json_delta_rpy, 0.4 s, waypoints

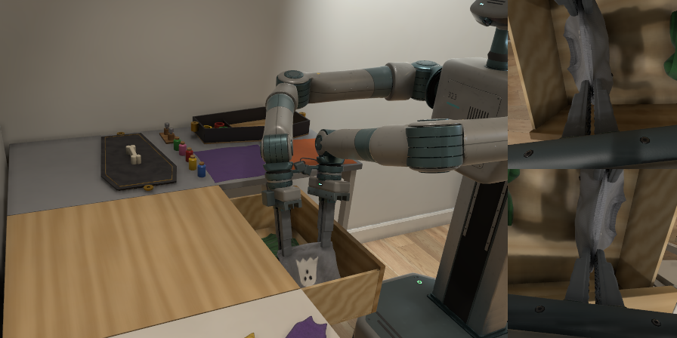R 675 29 735, -2 32 -95, 0 95 32, 8. L 560 29 734, 16 32 -94, 1 -95 -32, 6. Base. Camera 1188 907 1423, -39 -82 -42, -91 40 6

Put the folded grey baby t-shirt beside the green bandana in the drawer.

{"right": {"position": {"x": -0.1, "y": -60.1, "z": -56.4}, "rotation": {"roll": 5.0, "pitch": -0.2, "yaw": 0.2}}, "left": {"position": {"x": 0.0, "y": -59.2, "z": -56.2}, "rotation": {"roll": 4.9, "pitch": 0.2, "yaw": -0.3}, "grip": 0.00}}
